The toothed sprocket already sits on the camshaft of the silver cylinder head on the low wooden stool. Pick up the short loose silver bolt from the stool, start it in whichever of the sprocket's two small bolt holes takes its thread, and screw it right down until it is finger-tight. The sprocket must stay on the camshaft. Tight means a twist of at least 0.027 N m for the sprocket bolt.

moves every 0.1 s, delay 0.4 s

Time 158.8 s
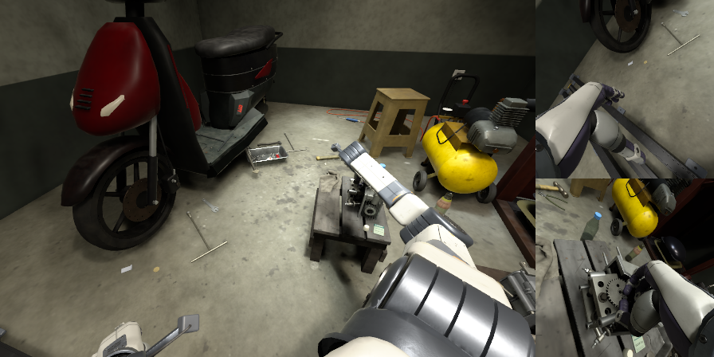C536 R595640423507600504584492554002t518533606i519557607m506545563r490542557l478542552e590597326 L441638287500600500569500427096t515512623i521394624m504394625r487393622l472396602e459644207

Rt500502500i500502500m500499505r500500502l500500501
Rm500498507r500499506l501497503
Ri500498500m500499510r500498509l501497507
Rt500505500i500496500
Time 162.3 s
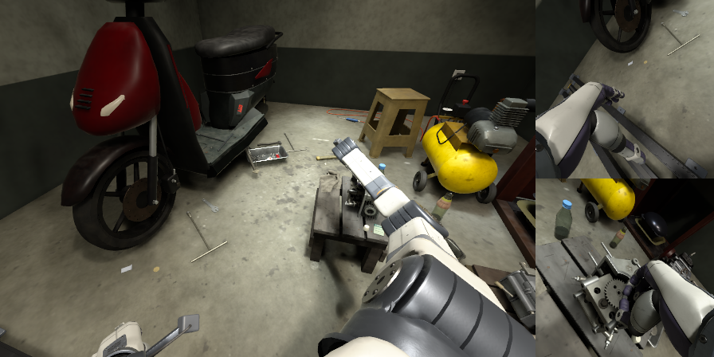C536 R595640423507600505598492516000t517535606i519555608m507544566r490542559l478541553e581598333 L441638287500600500569500427096t515512623i521394624m504394625r487393622l472396602e459644207

R501499501499468498500
Rt500499501
R500500500500497500500t500502501i500502500m500500503r500500502l500500502
Ri499502500m500500506r500500503
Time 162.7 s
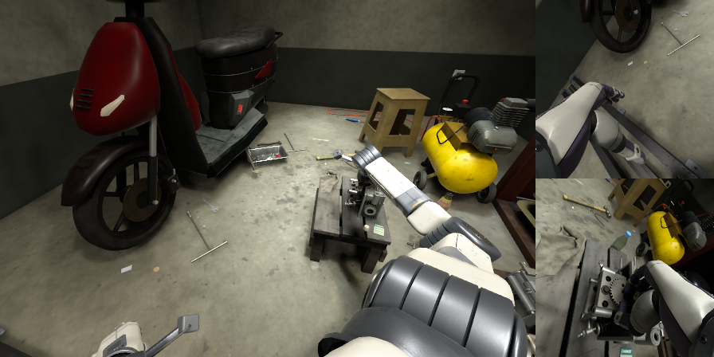C536 R595640423507600504555492583005t518531605i519558608m507544566r490542559l478541553e595597320 L441638287500600500569500427096t515512623i521394624m504394625r487393622l472396602e459644207

Rr500500503
Rt500505500i500495500m500500505r500498506l501499505
Rt500505500
R500501500t500502500i501495500r500499503l501499503
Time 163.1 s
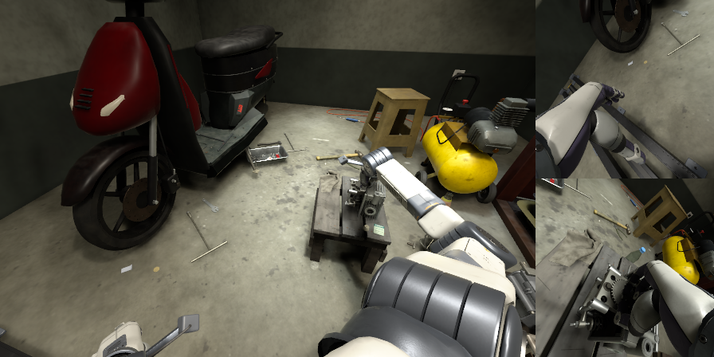C536 R595640423508600505537492593005t518532606i519560608m507544568r490542560l478541554e599597316 L441638287500600500569500427096t515512623i521394624m504394625r487393622l472396602e459644207

Rt500498500i501495500
Rt500500499i500498499
Rt501504497i501497497m500500498r500500498l500500498
R500501500t501507496i501495496m500500497r500500497
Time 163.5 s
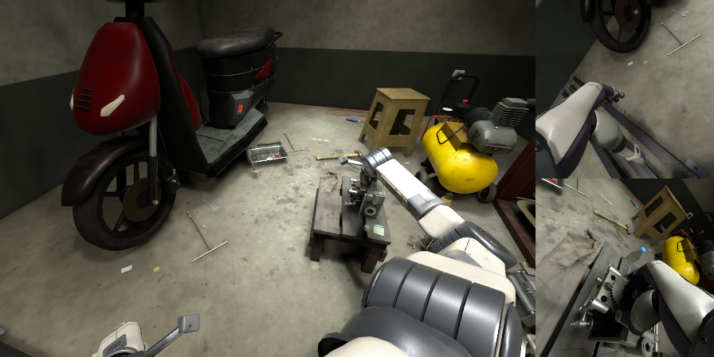C536 R595640423508600505537492593001t517535607i518557608m507543573r490540566l479540559e599597316 L441638287500600500569500427096t515512623i521394624m504394625r487393622l472396602e459644207

Rt501504498i501497498m500500497r500500497l501500497
R500500500501511501500t500501500i500499500m500500497r500500497
R500500499502530502500m500500497r500500497l500500498
R499501499503546503500i500499499m500500497l500500498
R500501499504553503500t501502499i500498498m500500497r500501498l500501498
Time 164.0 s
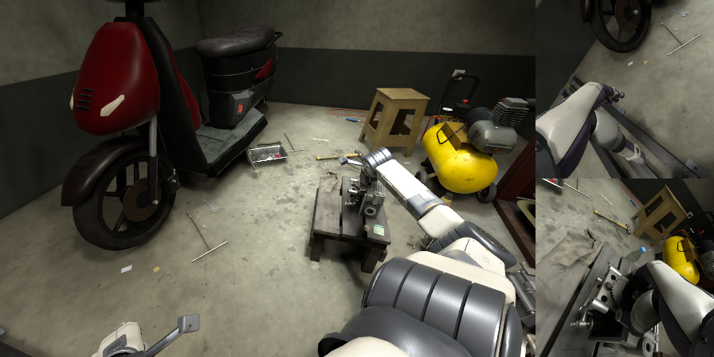C536 R595640423508600505537493593000t518535605i519555607m507543572r490540564l479539558e599597316 L441638287500600500569500427096t515512623i521394624m504394625r487393622l472396602e459644207

R500500499504555502500i500497498r500501498
R499500499503554502500t501503499m500500497r500501498l500501498
R499500499502542501500t501504499i501496499r500501498
R499500500501522500500t501504498i501496498m500501498r500501498l500501498
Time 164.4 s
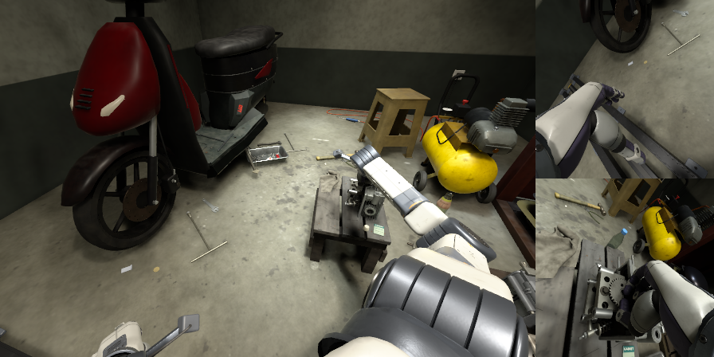C536 R595640423506600505574492567000t517535606i519556608m507544568r490540561l479539555e594599321 L441638287500600500569500427096t515512623i521394624m504394625r487393622l472396602e459644207

R500500500500507500500t501505498m500501498r500501498
R500500500i501495498
Rt501503499i500497499r499501499
Rm500500501
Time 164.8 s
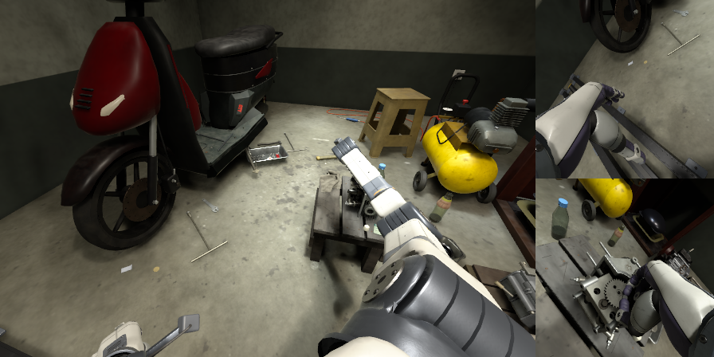C536 R595640422507600505599492509000t517535606i519555607m507544565r490541558l479541553e579599334 L441638287500600500569500427096t515512623i521394624m504394625r487393622l472396602e459643207

Rt501502500m500500502r500500501l500500501
Rm500500503r500500502
Rl501499502
R500500500r500500501
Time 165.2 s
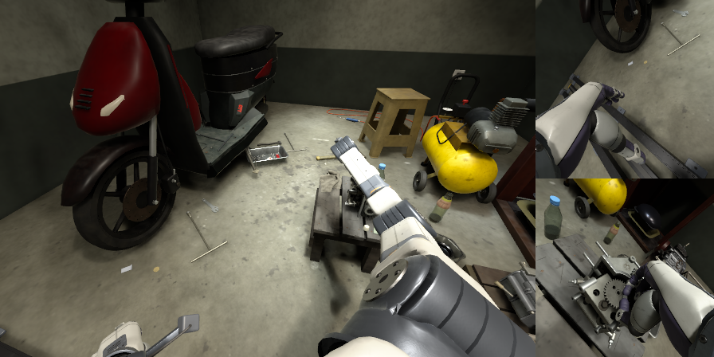C536 R594640422507600505600493507000t517535606i519555608m507545563r490542557l478541552e576599335 L441638287500600500569500427096t515512623i521394624m504394625r487393622l472396602e459643207

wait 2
R501500501499480499500t500501499i500499499
R501500501497460498500t500500499i500499500
R501500501496448497500t500498500i500502500e548494465
R501500502496446497500t500496501i500504500
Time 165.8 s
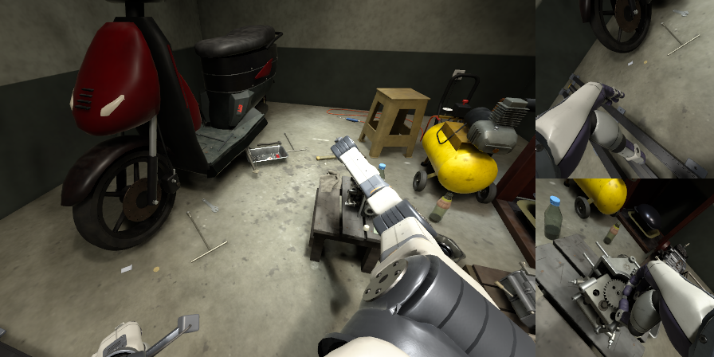C536 R594640422507600505599493507000t518535606i519555608m507545566r490542559l479541554e576599335 L441638287500600500569500427096t515512623i521394624m504394625r487393622l472396602e459644207

R500500502497445498500t500497501
R500500501497450498500
R501499500499468498500t499498500
R501500500500486499500
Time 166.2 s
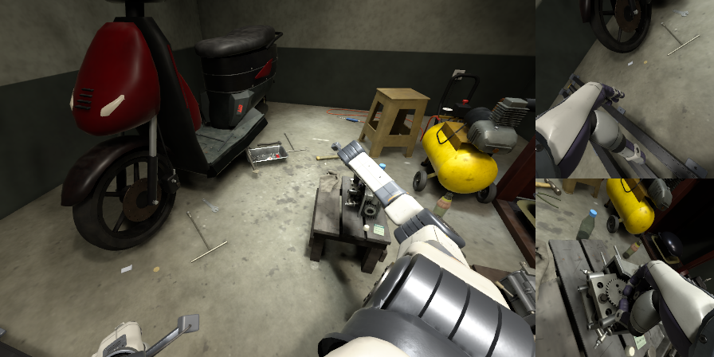C536 R595640423507600504587491549001t518534606i519556608m507545566r490542559l479540554e588599327 L440638287500600500569500427096t515512623i521394624m504394625r487393622l472396602e459644207

Rt499501500i499502500m500499502r500499502l500500501
Rt500502500m500499505r500500503l500499502
Rt500502500m500500505r500501503
R500500500m499500504r500500502l500500502
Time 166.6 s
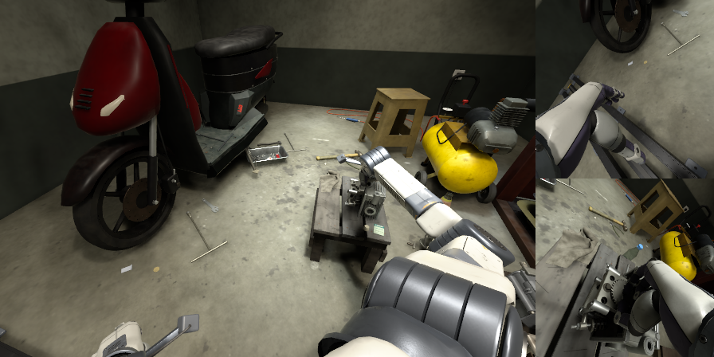C536 R595640423508600505542493590005t518531606i519559608m507545566r490542559l479540554e599596317 L441638287500600500569500427096t515512623i521394624m504394625r487393622l472396602e459644207

Rt500505500i501495500m499500504r500498505l500499504
Rr500498504
Rt500501500i500495500m500500502
Rt500498500i500495500
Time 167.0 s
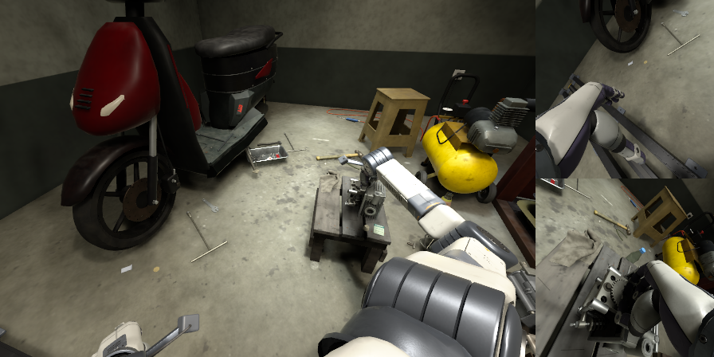C536 R595640423508600505537492593005t517532606i518561608m507544570r490542562l479540555e599596316 L441638287500600500569500427096t515512623i521394624m504394625r487393622l472396602e459643207

Ri500495500
Rt501501499i501499499
Rt501504498i501497497m500500498r500500498l501501499
Rt501507497i501495496m500500497r500500497l501501497
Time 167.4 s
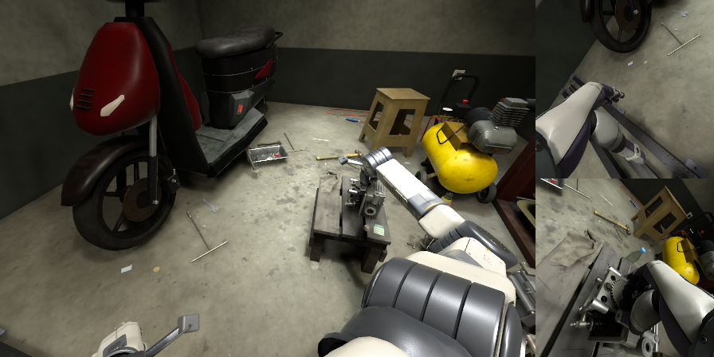C536 R595640423508600505537492593001t517534607i519557608m506543574r490540566l478539559e599596316 L441638287500600500569500427096t515512623i521394624m504394625r487393622l472396602e459644207

R500500500500503501500t500505498i500496498m500500497
R500500499501520501500t500503499m500500497r500500497l501500497
R500501499502539502500t500502499i500498499m500500497r500500497l500500498
R500501499504551503500m500500497r500500497l500500498e475502527
R500500499504555503500t501503499i501497499m500500497r500501498l500501498
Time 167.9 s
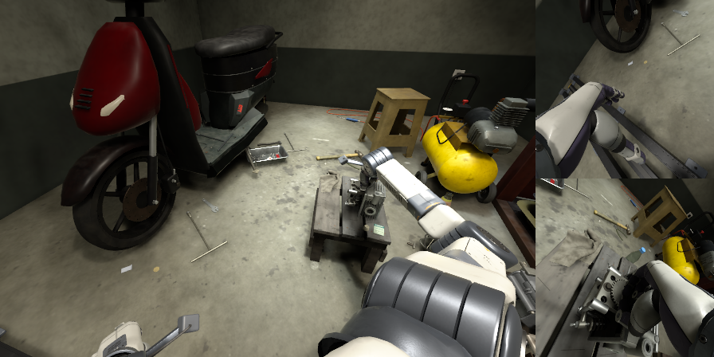C536 R595640423508600505537492593000t517534606i519555607m506543572r490540564l479539558e599596316 L441638287500600500569500427096t515512623i521394624m504394625r487393622l472396602e459643207

R500500499504555502500i501496498m500500497r500501498
R499500499503550502500t501504498m500500497r500501498l500501498
R498500499502531501500t501505498i501495498r499501498
R499500500500513500500t501506497i501495497m500501498r499501498l500501498
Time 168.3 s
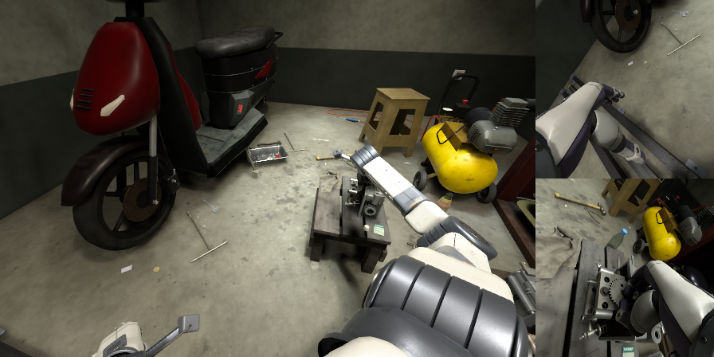C536 R595640423506600505573492567000t517535606i519555608m506544569r490540561l479540555e593598322 L441638287500600500569500427096t515512623i521394624m504394625r487393622l472396602e459643207

Rt501505498m500501498
R500500500t501503499i500497499r500501499
Rt501502499i500498499m500500501r500501500l500500501
R500500500499489500500t500501499i500499499m500500501
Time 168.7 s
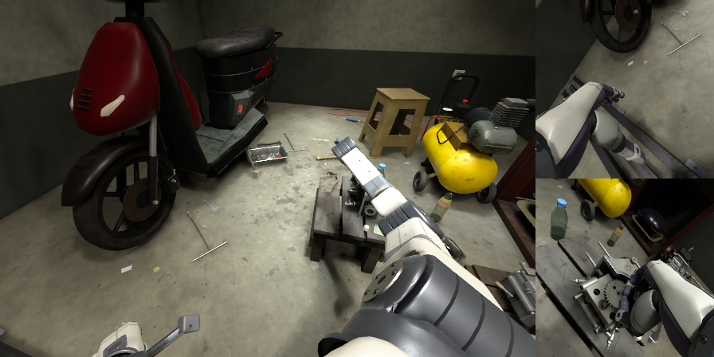C536 R595640423507600506599493512000t517534606i519554608m506544565r490541559l479541553e578599335 L441638287500600500569500427096t515512623i521394624m504394625r487393622l472396602e459644207

R501501501498470499500t499500500i501499500r500499500l500499500
R501500501497454498500t499498500i500501500r500499500l500500499
R501500501496448497500t500496500i500503499
R500500501496447497500
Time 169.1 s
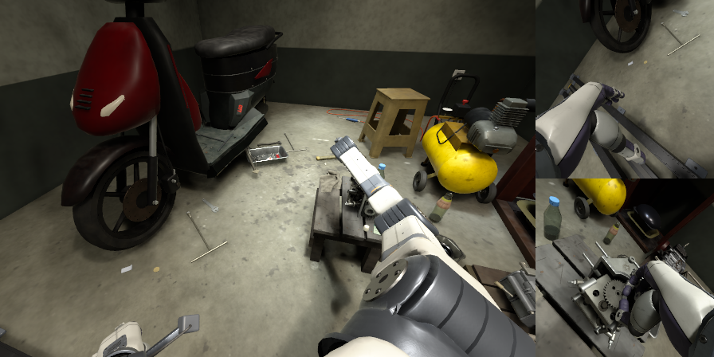C536 R594640422507600505599492506000t518535606i519555608m506545564r490542557l478542552e577598336 L441638287500600500569500427096t515512623i521394624m504394625r487393622l472396602e459644207

R500500502497448498500
R501499502498456498500t500498500i500501500
R501499501499476499500t500499500i500503500r500500501l501500501
Rt500501500m500499502r500500502
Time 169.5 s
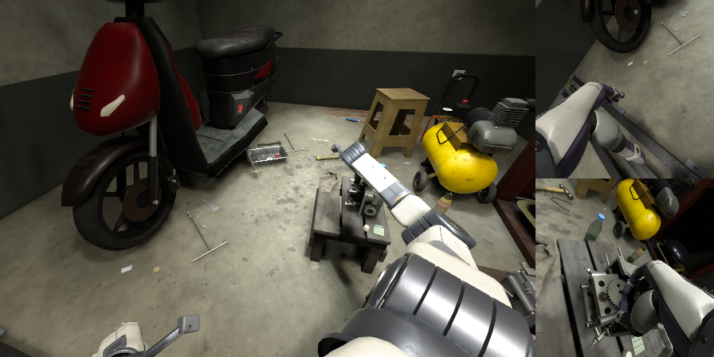C536 R595640423507600505582491557003t517533606i519557608m506545564r490541557l478541551e591597325 L441638287500600500569500427096t515512623i521394624m504394625r487393622l472396602e459644207

Rt500502501i499502501m500499505r500498503l501498503
Rm500499507r500498503l500499503
Rt500504500i499496500m500500508r500499507l500498507
Rt500505500i500495500
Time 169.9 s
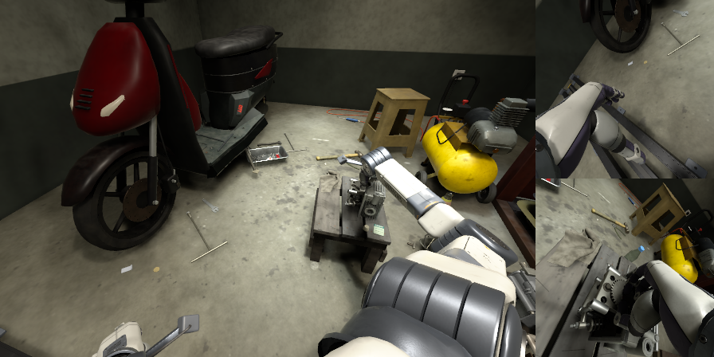C536 R595640423508600505538493592006t518530606i519559607m506545564r490541557l478541552e599596317 L440638287500600500569500427096t515512623i521394624m504394625r487393622l472396602e459644207

Rt500503500i500495500r500501504
Rt500499500i501495500
Ri501495499
Rt500501499i500498499
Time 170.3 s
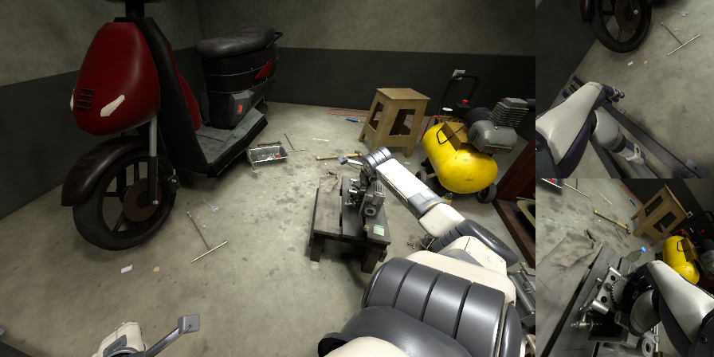C536 R595640423507600505538493592004t518532607i518560608m506543572r490539562l478540556e599596317 L441638287500600500569500427096t515512623i521394624m504394625r487393622l472396602e459644207

Rt500505497i500498497m500500497r500500498l501501498
R500501500500499500500t500504498i500499498r500500497
R500500500500502500500t501504499i501497499m500500497r500500497l501500497
R500500499501518501500t501503499m500500497r500500497l500500498e495499507
R500500499503537502500m500500497r500500497l500500498
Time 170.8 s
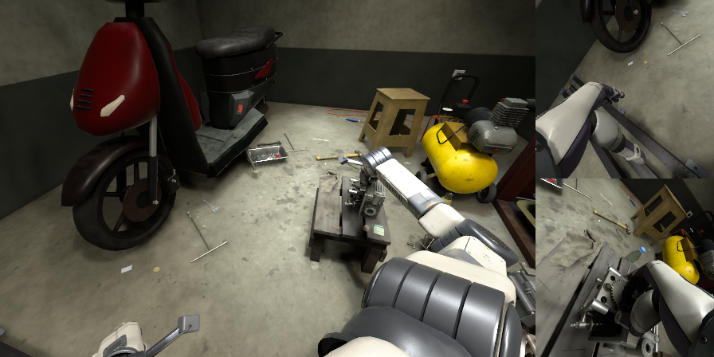C536 R595640423507600505538493592001t517533607i519555608m506543574r490540566l478539560e599596317 L441638287500600500569500427096t515512623i521394624m504394625r487393622l472396602e459644207

R500501499504549502500m500500497l500500498
R500501499504552503500t500504499i500496498m500500497r500501498l500501498
R500500499503553503500m500500497r500501498l500501498
R499500499503551502500t501505498i501495498m500500497r500501498l500501498
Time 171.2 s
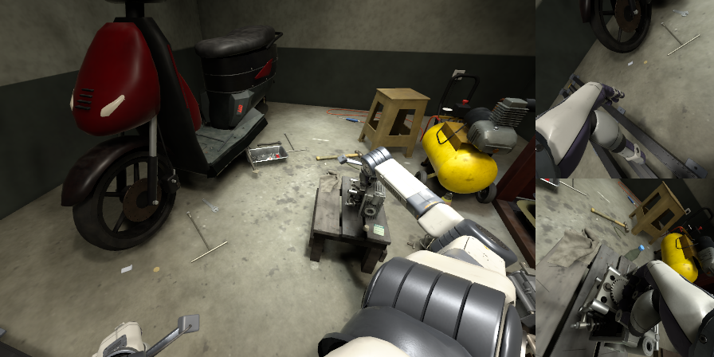C536 R595640423507600505545493589000t518534606i519555608m507544571r490540563l479539557e598596318 L441638287500600500569500427096t515512623i521394624m504394625r487393622l472396602e459643207

R498500499502536501500t501506497i501495497r500501497l500501498
Rt502507497m500501498l500501498
Rt501506497m500501498l500501498
R500501500499500500500t501504498i501497498r499501499
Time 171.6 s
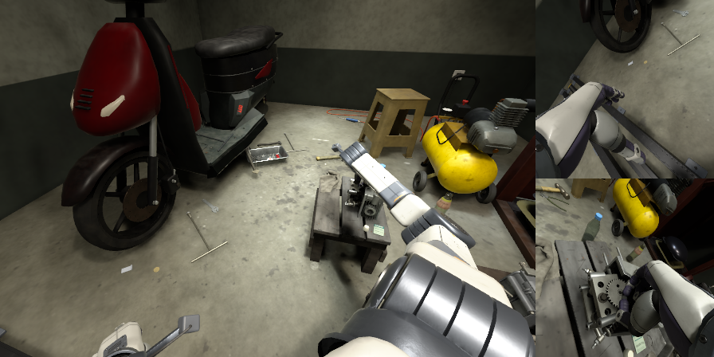C536 R595640423506600506588492546000t517534606i519554608m507544567r490541560l479540555e587598329 L441638287500600500569500427096t515512623i521394624m504394625r487393622l472396602e459644207

Rt500502499i500498499
Rm500500502r500500501l501499501
R500500500500493500500t500501499i500498499m500500501r500500501l500499501
R501500501498474499500t500501500i500499500r501500500l500501500
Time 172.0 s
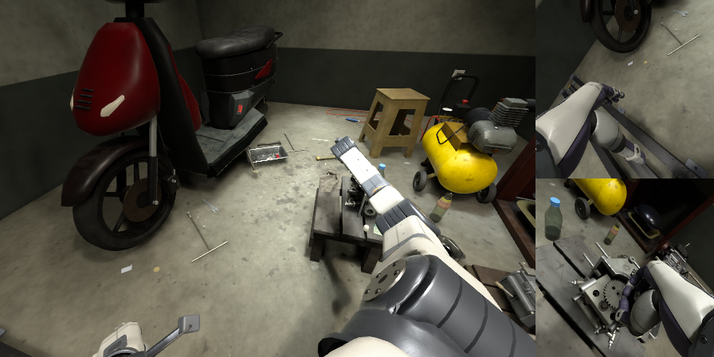C536 R594640422507600505599492507000t518535606i519554608m507545564r490542557l478542552e578598335 L441638287500600500569500427096t515512623i521394624m504394625r487393622l472396602e459644207

R501501501497457498500t500498500i500501500m500500499r500500499l500501499
R501500501496447497500t500496501i500503500e541502464
R501500501496445497500i500503499
R501500502497445497500t500497500
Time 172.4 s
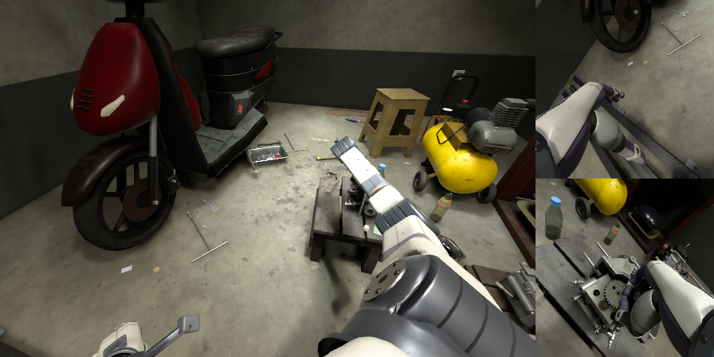C536 R594640423507600505599492510000t518535606i519555608m507545564r490542557l478541552e578598335 L441638287500600500569500427096t515512623i521394624m504394625r487393622l472396602e459644207

R501499501498456498500
R501500501499474499500
Ri500503500m500500501r500500501l500499501
Rt500502500m500499505r500499504
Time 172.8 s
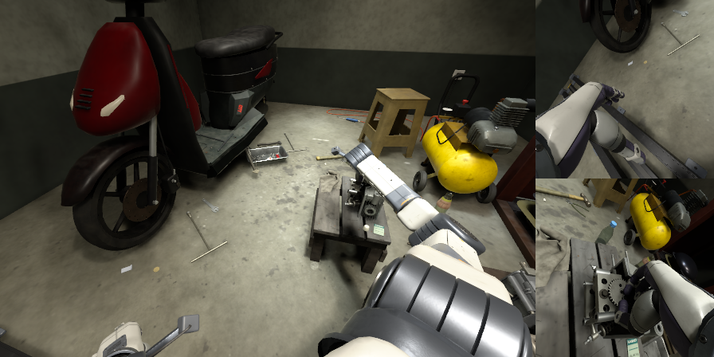C536 R595640423507600504578492562003t518532606i519557608m507545564r490542557l478542551e593598322 L441638287500600500569500427096t515512623i521394624m504394625r487393622l472396602e459644207

R500500500m500499507r500499503l500499503
Rt500503500i500497500m500499509r500499508l501498508
Rt500505500i500496500
R500500500500501500500i500496500
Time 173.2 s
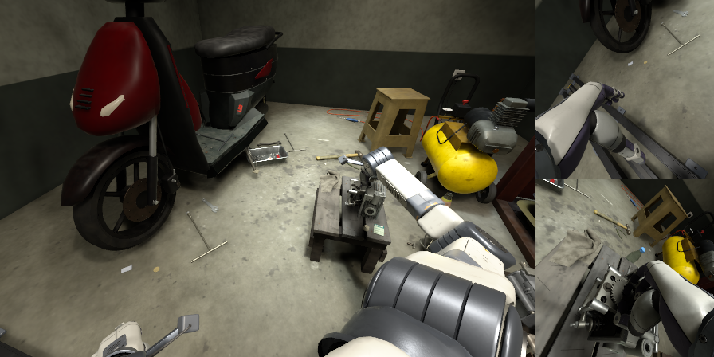C536 R595640424508600505537493593006t518530606i519559607m507545564r490542557l478542551e599597317 L441638287500600500569500427096t515512623i521394624m504394625r487393622l472396602e459644207

R500500499501516501500t499499500i500496500
R500501499502535502500t500498500i500496501
R499501499503550503500i500498500
R500501499504556503500t501502499l500500499
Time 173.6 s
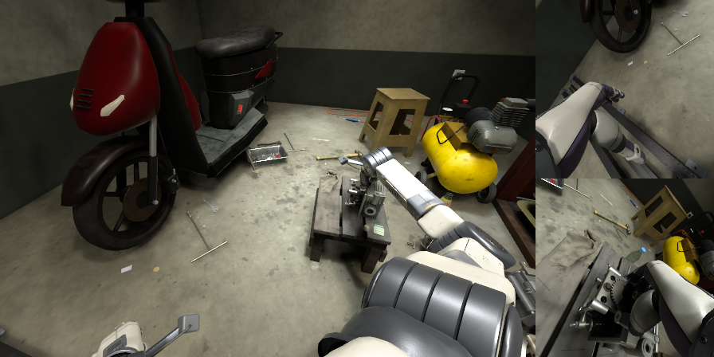C536 R595640423507600505537492593002t518533606i519558607m507543573r490540565l479539558e599597316 L441638287500600500569500427096t515512623i521394624m504394625r487393622l472396602e459644207

R499501498504556502500t501506498i501497497m500500498r500500497l500500498
R499500498503553502500t501507497i501495496m500500497l501500497
R499499499502536501500t501505498m500500497r500500497
R499499500501516500500t501506498i501495498m500500497r500500497l501501497
